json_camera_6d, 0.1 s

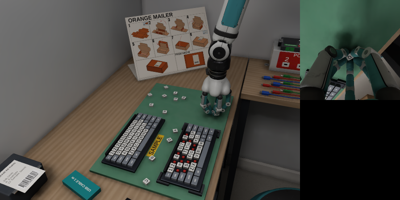R 243 40 1006, 5 83 55, 66 39 -64, 17, tips 0 -17 147, 15 -5 147, 9 13 146, -9 13 147, -15 -5 146. Camera 625, -4 -83 -55
{"arm": {"position": [0.243, 0.040, 1.006], "rotation": [0.747, -0.395, 0.534, 0.663, 0.387, -0.641], "gripper": 0.017, "thumb": [0.000, -0.017, 0.147], "index": [0.015, -0.005, 0.147], "middle": [0.009, 0.013, 0.146], "ring": [-0.009, 0.013, 0.147], "little": [-0.015, -0.005, 0.146]}}

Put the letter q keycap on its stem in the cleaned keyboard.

{"arm": {"position": [0.242, 0.030, 0.998], "rotation": [0.750, -0.395, 0.531, 0.660, 0.388, -0.644], "gripper": 0.015, "thumb": [0.000, -0.016, 0.147], "index": [0.015, -0.005, 0.147], "middle": [0.009, 0.013, 0.146], "ring": [-0.008, 0.012, 0.146], "little": [-0.015, -0.005, 0.146]}}
